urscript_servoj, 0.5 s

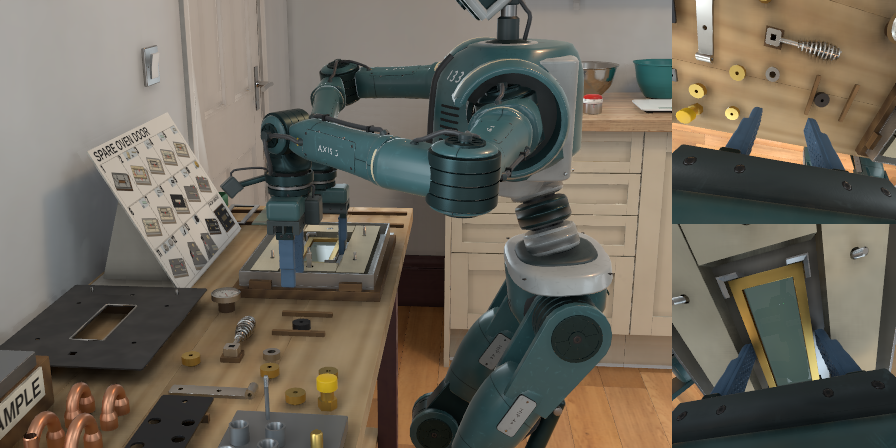R joints 89 24 -104 112 -97 77 3, 369 -46 43, 1 0 -100, 100 -8 1, 75. L joints 77 77 -74 120 89 -94 38, 373 337 128, 0 0 -100, -8 -100 0, 53. Torso joints 394. Base. Camera 213 1561 558, 7 -96 -28, -100 -7 -2
servoj([1.5507, 0.4227, -1.8071, 1.9556, -1.6896, 1.3495, 0.0550]) # right
rq_move(82) # right
servoj([1.3429, 1.3373, -1.2935, 2.0924, 1.5531, -1.6386, 0.6710]) # left
rq_move(132) # left
set_torso([0.394])
set_base([0.000, 0.000, 0.0000])

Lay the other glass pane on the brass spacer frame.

servoj([1.5879, 0.4405, -1.7749, 1.9746, -1.6421, 1.3818, 0.0459]) # right
